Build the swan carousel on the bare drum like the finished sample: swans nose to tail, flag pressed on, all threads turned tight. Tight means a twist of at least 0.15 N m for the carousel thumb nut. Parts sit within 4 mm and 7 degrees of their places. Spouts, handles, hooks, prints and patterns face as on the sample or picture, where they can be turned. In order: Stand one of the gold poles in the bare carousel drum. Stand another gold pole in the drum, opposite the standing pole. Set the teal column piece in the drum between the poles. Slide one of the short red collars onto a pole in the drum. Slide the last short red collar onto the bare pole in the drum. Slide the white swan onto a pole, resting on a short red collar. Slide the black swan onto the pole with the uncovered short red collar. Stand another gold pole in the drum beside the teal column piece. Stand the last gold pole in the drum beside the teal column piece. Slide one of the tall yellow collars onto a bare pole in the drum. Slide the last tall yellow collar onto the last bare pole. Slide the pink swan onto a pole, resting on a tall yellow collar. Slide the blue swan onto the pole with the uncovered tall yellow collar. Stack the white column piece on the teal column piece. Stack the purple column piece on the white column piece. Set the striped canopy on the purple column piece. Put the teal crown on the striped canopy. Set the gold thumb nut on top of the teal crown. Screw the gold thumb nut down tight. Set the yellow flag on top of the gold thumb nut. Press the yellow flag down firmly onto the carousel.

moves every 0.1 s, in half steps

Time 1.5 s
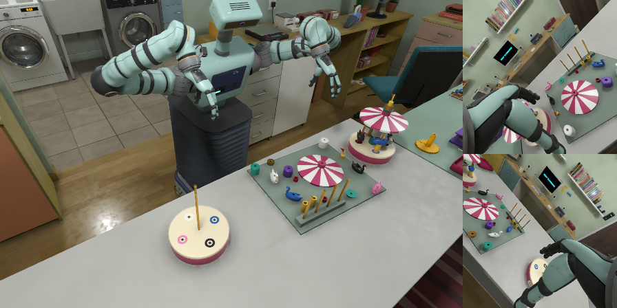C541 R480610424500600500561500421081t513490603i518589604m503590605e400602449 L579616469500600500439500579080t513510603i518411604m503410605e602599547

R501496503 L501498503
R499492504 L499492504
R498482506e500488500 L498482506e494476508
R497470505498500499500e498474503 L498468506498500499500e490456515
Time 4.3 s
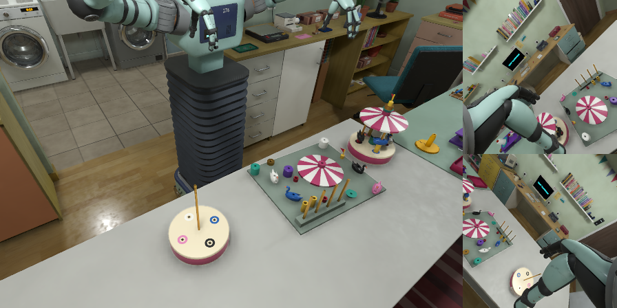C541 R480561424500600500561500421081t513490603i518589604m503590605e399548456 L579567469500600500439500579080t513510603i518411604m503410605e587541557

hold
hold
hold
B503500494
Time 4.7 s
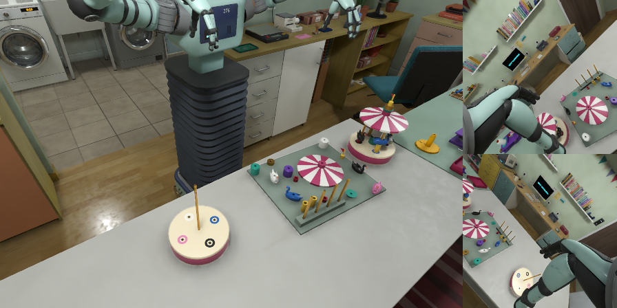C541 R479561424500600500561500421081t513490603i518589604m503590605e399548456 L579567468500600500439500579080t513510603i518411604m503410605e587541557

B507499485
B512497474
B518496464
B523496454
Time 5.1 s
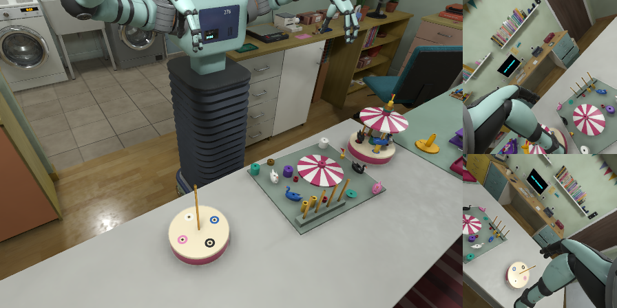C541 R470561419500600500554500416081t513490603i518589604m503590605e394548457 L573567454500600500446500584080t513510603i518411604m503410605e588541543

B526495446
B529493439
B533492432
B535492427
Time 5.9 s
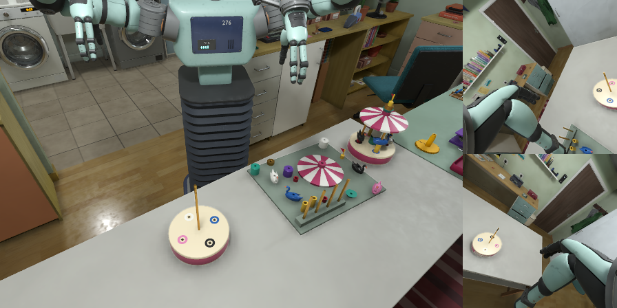C541 R417561404500600500513500401081t513490603i518589604m503590605e365548471 L526567392500600500487500599080t513510603i518411604m503410605e578541470

B535492427
B533493432
B531493437
B527494444
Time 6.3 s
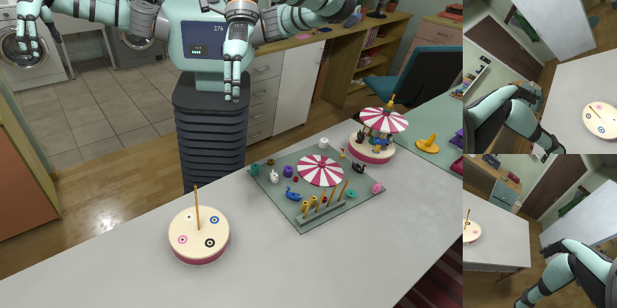C541 R391561405500600500493500400081t513490603i518589604m503590605e354548482 L495567372500600500507500600080t513510603i518411604m503410605e562540436

B522495453
B518497462
B514498472
B508498483
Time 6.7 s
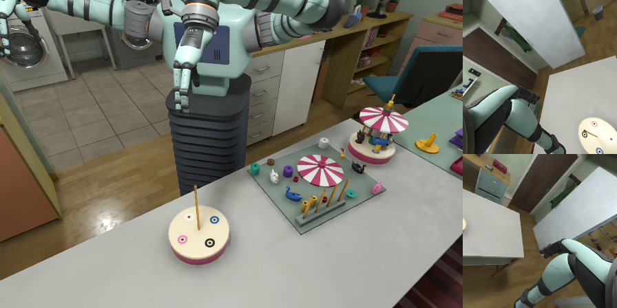C541 R377561408500600500482500402081t513490603i518589604m503590605e348548490 L477567364500600500518500598080t513510603i518411604m503410605e550540418

B503499493
hold
hold
hold
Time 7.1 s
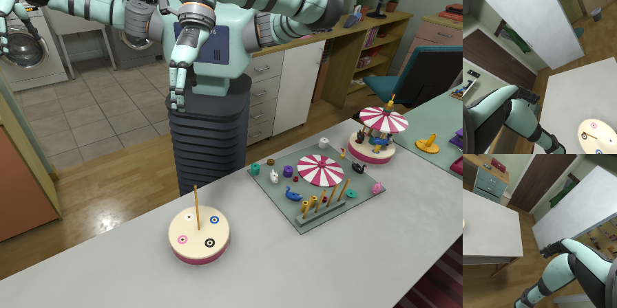C541 R377560409500600500481500402081t513490603i518589604m503590605e348548491 L477566364500600500518500598080t513510603i518411604m503410605e548540417

hold
R501498498
hold
hold
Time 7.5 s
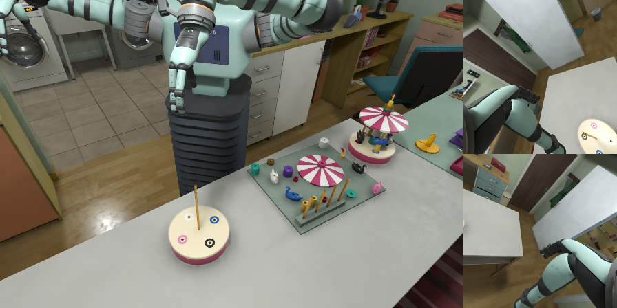C541 R377561408500600500481500402081t513490603i518589604m503590605e348548490 L476567363500600500518500598080t513510603i518411604m503410605e548541416

hold
hold
Li499500500m500506500
Li498500500m500528495
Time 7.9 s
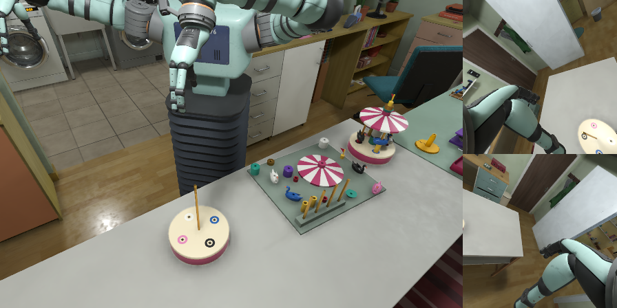C541 R377561409500600500481500402081t513490603i518589604m503590605e348548490 L477567364500600500518500598080t513510603i517411604m503414605e548540416

Li496500500m501547477
Li496500500m502544463
Lm502526466
hold
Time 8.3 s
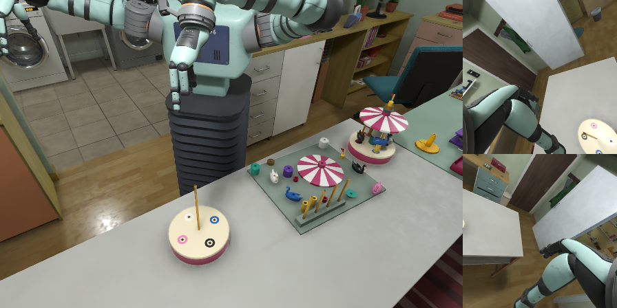C541 R377561409500600500481500402081t513490603i518589604m503590605e348548490 L477567364500600500518500598061t513510603i513412604m505462570e548540416

Lm500502493
Lm500501495
hold
L506504502502502501500
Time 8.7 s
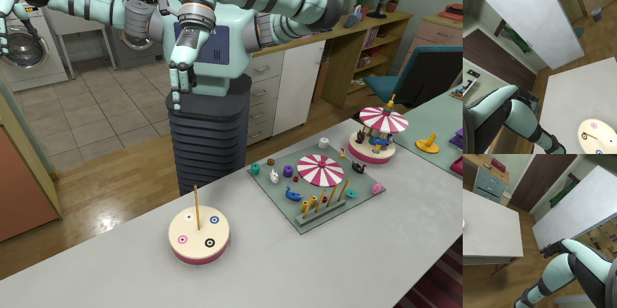C541 R377561409500600500481500402081t513490603i518589604m503590605e348548490 L477567364500600500519500598060t513511603i513412604m505463563e548540416

L513516499507504500500
L524530497512510501500
L537548496518516502500
L551564496523520506500e543556493
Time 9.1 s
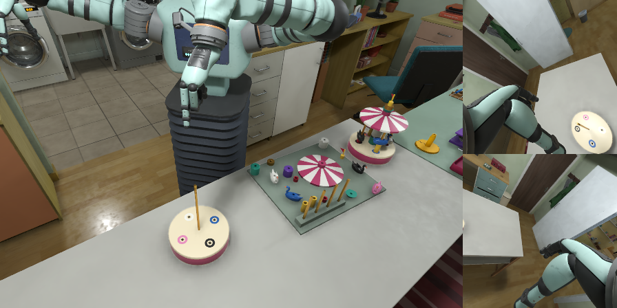C541 R377561409500600500481500402081t513490603i518589604m503590605e348548490 L482576363500599511528489596060t513511603i513412604m505464563e552546416

L564576498526524508500e552574494
L575588500527528511500
L587594503526530515500
L598598508523530520500
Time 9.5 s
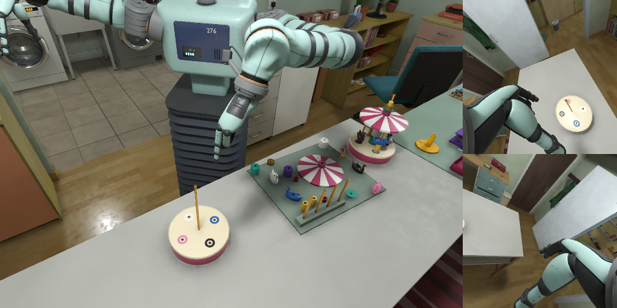C541 R377561409500600500481500402081t513490603i518589604m503590605e348548491 L499596364494595531549476584060t513511603i513412604m505464563e566562417

L611598514516530523500
L621596521509528526500e580580549
L626592527502524526500e580572564
L634586535494522523500e576558573
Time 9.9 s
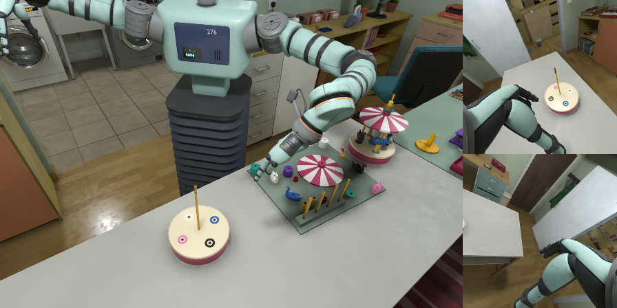C541 R377561408500600500481500402081t513490603i518589604m503590605e348548490 L526617369483591537569484571060t513511603i513412604m505464563e585579429

L636576541488518518500
L634566544481516514500
L630554547477514509500
L622544548474512502500
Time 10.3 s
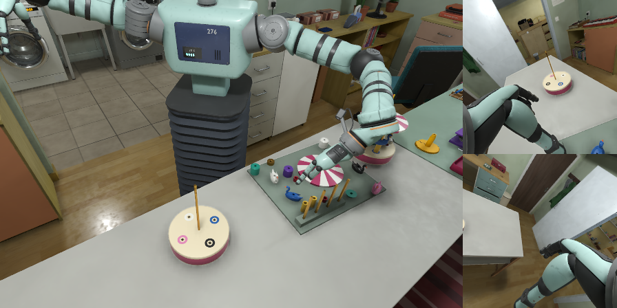C541 R378560409500600500481500402081t513490603i518589604m503590605e348548490 L555631378478594525577502564060t513511603i513412604m505464563e600584448

L611532546473512497500e538478569
L599522543474512492500
L585514538476512489500
L571506534479512488500
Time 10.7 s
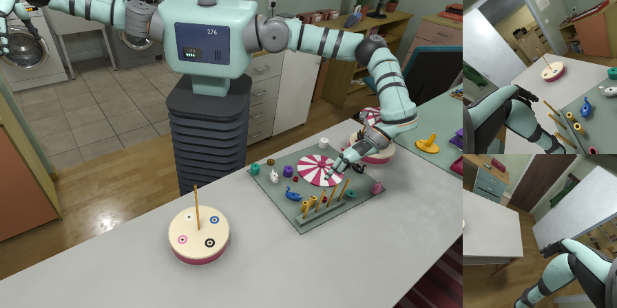C541 R378560409500600500481500402081t513490603i518589604m503590605e348548490 L576636386484599507582509556060t513511603i513412604m505464563e607579463

L559502527482512488500e510468531
Re500498500 L546500521485510487500e505468521
L532498517488508489500e503476517
L521498512493506493500
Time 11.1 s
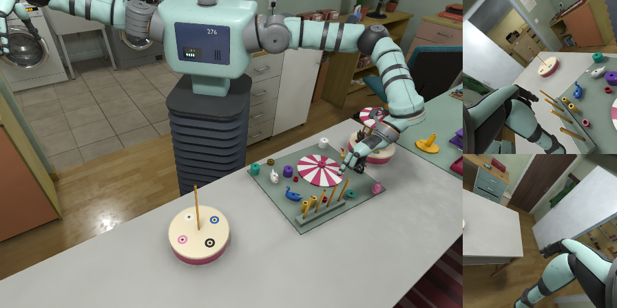C541 R378561409500600500481500402081t513490603i518589604m503590605e348548490 L586637390493600497587508549060t513511603i513412604m505464563e608573468

L510498507
hold
hold
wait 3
L498494503
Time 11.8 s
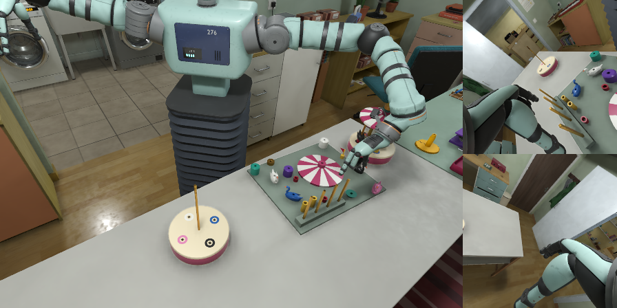C541 R378561409500600500481500402081t513490603i518589604m503590605e348549490 L587637390493600497587507549060t513511603i513412604m505464563e608572469

L497492505
hold
hold
hold
R499498502
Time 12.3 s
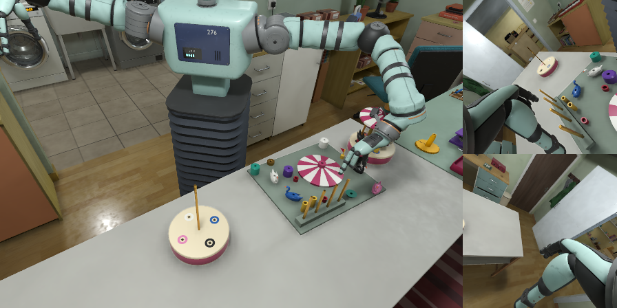C541 R377561409500600500481500402081t513490603i518589604m503590605e348549490 L586636390493600497587507549060t513511603i513412604m505464563e608571469

R504500498499500497500 L501498503
R511504491499502490500
R520506485498504484500
R527508477496506478500e502504482 L499496502
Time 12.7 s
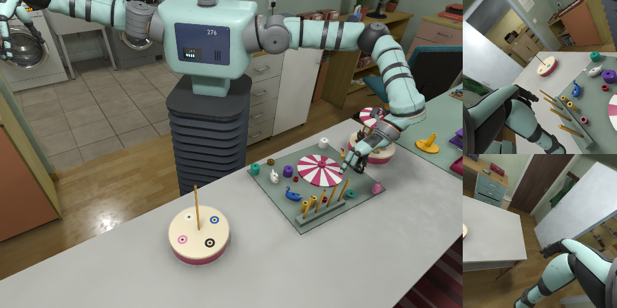C541 R381562405509600499479501402081t513490603i518589604m503590605e348550488 L586636390493600497587507549060t513511603i513412604m505464563e608571469

R536512471496508471500e502504482
R545516465497510464500e503512473
R553518461500512457500e505518467
R561518456501516448500e506520466
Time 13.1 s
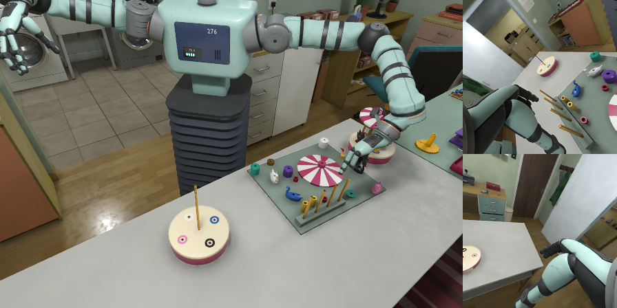C541 R393566397538593497472508404081t513490603i518589604m503590605e349552482 L586636390493600497587507549060t513511603i513412604m505464563e608572469

R568516452503518442500e509522462
R577514450507522432500e511530455
R581514448513526424500e512538453
R582510447519528419500e516536455
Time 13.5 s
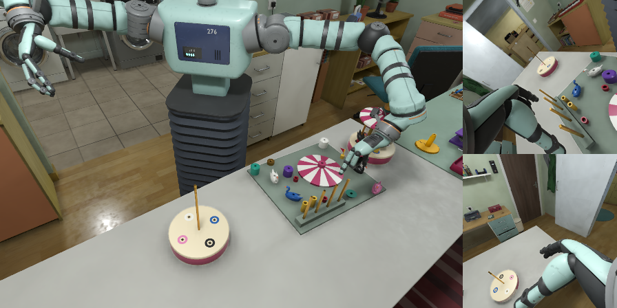C541 R412569385578562493466533412081t513490603i518589604m503590605e352558472 L586636390493600497587507549060t513511603i513412604m505464563e608571469

R580508445526532411500e519544450
R578508442534536403500e521552451
R571506437543538396500e526554450
R561508435554540392500e531556454
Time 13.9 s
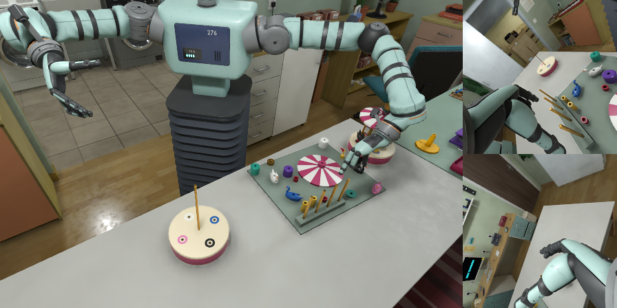C541 R430569370597498477486576437081t513490603i518589604m503590605e357568462 L586636390493600497587507549060t513511603i513412604m505464563e608571469

R547516433562540387500e533562457
R537528431568542382500e537566460
R526544426577542376500e544572460
R515552421583542366500e553574461
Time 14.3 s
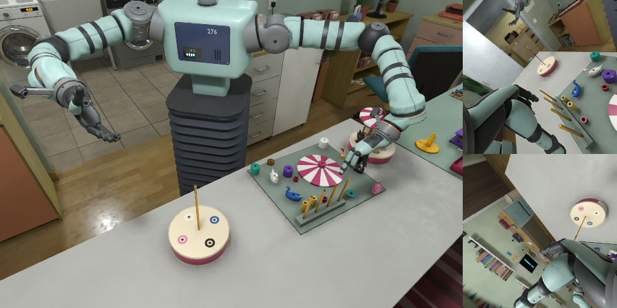C541 R436575352555449434552583480081t513490603i518589604m503590605e365582453 L586636390493600497587507549060t513511603i513412604m505464563e608571469

R504568418587546353500
R498598421592550345500
R496636437595554342500
R499662458594560346500e587580482
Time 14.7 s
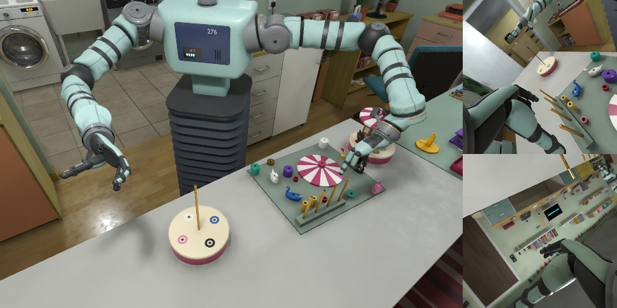C541 R434601335478496403597495478081t513490603i518589604m503590605e381600446 L586636390493600497587507549060t513511603i513412604m505464563e608571469

R491628470576562380500e583552481
R474540468551550443500e571516478
R466480468535528487500e557492473
R475466476533508501500e550482473
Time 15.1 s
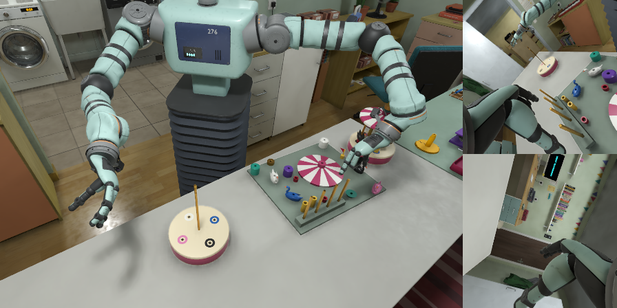C541 R428611328457543421579475444081t513490603i518589604m503590605e395606442 L586636390493600497587507549060t513511603i513412604m505464563e608571469

R482492488541498494500e542480477
R478548504553500471500
R467590524565512450500e505474489
R462596539569520440500e497474491
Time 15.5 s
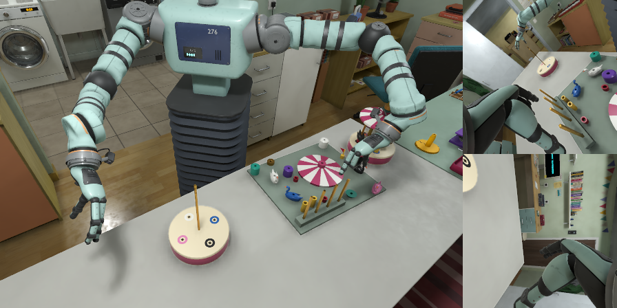C541 R423626331471581449570482431081t513490603i518589604m503590605e400601438 L587636390493600497587507549060t513511603i513412604m505464563e608571469

R468580548566522441500e494474491
R475560551561522442500e497474491
R484538549555522443500e498472492
R489520548550520444500e498476492
